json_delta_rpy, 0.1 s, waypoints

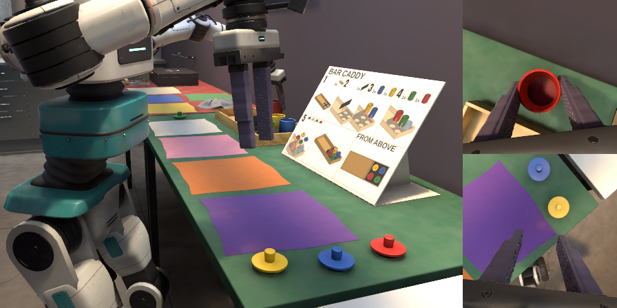R 456 -282 198, 13 -5 -99, -40 -92 0, 51. L 437 808 61, 23 36 -91, 84 -54 0, 55. Base. Camera 513 -923 361, -15 95 -29, 99 16 1

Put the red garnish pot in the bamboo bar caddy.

{"right": {"position": {"x": -1.0, "y": -1.0, "z": 0.2}}, "left": {"position": {"x": -4.3, "y": -3.8, "z": 38.9}, "rotation": {"roll": 0.0, "pitch": 0.0, "yaw": 0.1}, "grip": 0.39}}
